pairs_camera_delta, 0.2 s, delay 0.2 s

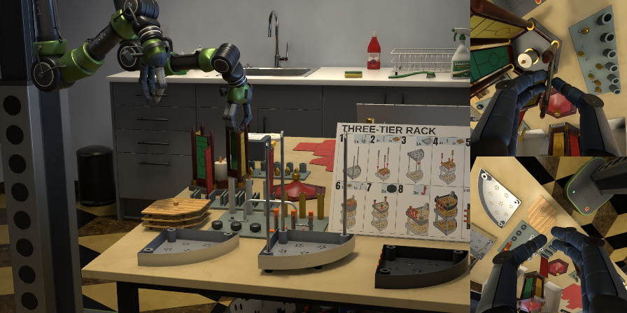R -212 -154 1976, -1 97 25, -53 -22 82, 6, tips 0 -11 142, 12 12 144, -12 12 144. L 7 -87 2424, -7 99 13, 73 -4 69, 7, tips 0 13 144, 12 -11 146, -12 -11 146. Base. Camera 639, -2 -97 -22

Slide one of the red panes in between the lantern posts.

R: position x=+57 y=+45 z=+92 rotation rx=+1.7 ry=-19.7 rz=-3.0 grip=-6 thumb thumb_x=+0 thumb_y=+11 thumb_z=-4 index index_x=+0 index_y=-10 index_z=-3 middle middle_x=+0 middle_y=-10 middle_z=-3 | L: position x=+0 y=-5 z=-1 grip=+11 thumb thumb_x=+0 thumb_y=+6 thumb_z=+0 index index_x=+0 index_y=-6 index_z=+0 middle middle_x=+0 middle_y=-6 middle_z=+0 | base forward=+0 left=+0 turn_left=+0.0
